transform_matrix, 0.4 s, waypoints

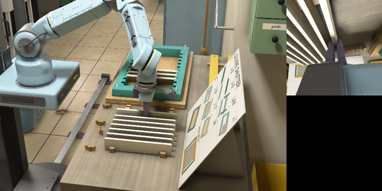R 565 -255 53, 0 0 -100, 1 100 0, 7. Base. Camera 752 -1459 773, -14 87 -47, 99 16 0
matrix: -1.000 0.008 -0.003 0.565 0.008 1.000 0.000 -0.255 0.003 0.000 -1.000 0.053; gripper: 0.007
base: 0.000 0.000 0.000

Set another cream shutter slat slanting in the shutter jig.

matrix: -1.000 0.007 0.000 0.559 0.007 0.985 0.173 -0.208 0.002 0.173 -0.985 0.098; gripper: 0.000
